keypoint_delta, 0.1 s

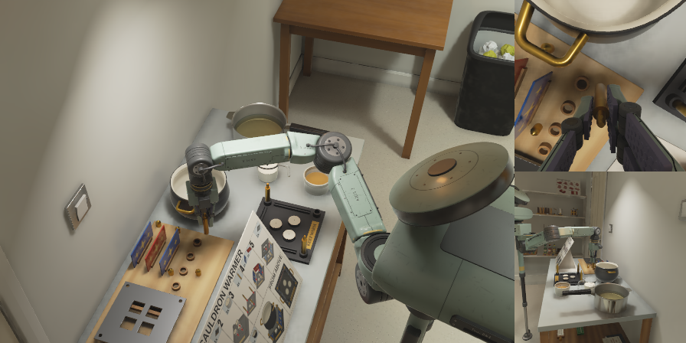R -163 1387 1144, 0 100 1, 98 0 21, 14. Base. Camera 1506, 0 72 69, 100 1 0

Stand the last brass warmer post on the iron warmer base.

R550486515507500500495500497 B500500500
